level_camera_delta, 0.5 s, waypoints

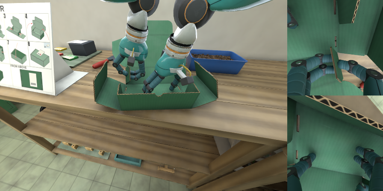R 62 220 287, -13 97 20, -90 -3 -44, 90, tips 0 -54 145, 12 55 146, -12 52 147. L -59 195 350, -25 95 20, -96 -26 4, 1, tips 0 13 130, 12 -9 132, -12 -2 128. Base. Head 4 40. Camera 241, 0 65 76, 100 0 0

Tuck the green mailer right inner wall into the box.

R502509502500501499498t500499500i500492502m500500500 L499528483496502496499t500482489i500516490m500508495 B500500500 E500499
